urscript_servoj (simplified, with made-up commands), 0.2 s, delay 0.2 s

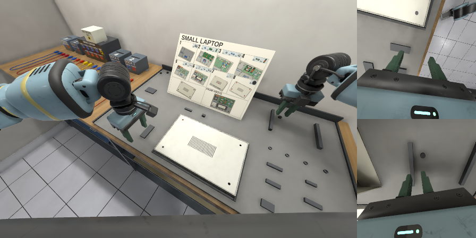R joints 116 60 -89 76 -91 88 -144, 566 -462 78, 0 1 -100, -34 -94 -1, 24. L joints 115 38 -86 112 88 -93 -47, 463 146 97, 0 0 -100, -85 52 0, 65. Torso joints 377. Base. Head -1 50. Camera 202 -1 475, 64 -1 -77, -2 -100 0
right: servoj([2.0253, 1.0397, -1.5559, 1.3318, -1.5817, 1.5325, -2.5071])
right: rq_move(199)
left: servoj([2.0071, 0.6590, -1.4936, 1.9547, 1.5287, -1.6255, -0.8244])
left: rq_move(105)
set_torso([0.377])
set_base([0.000, 0.000, 0.0000])
set_head([-0.0158, 0.8719])

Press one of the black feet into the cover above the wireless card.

right: servoj([1.9994, 0.9552, -1.5492, 1.0840, -1.5894, 1.5044, -2.4816])
set_base([0.000, 0.000, 0.0003])
set_head([-0.0169, 0.8719])
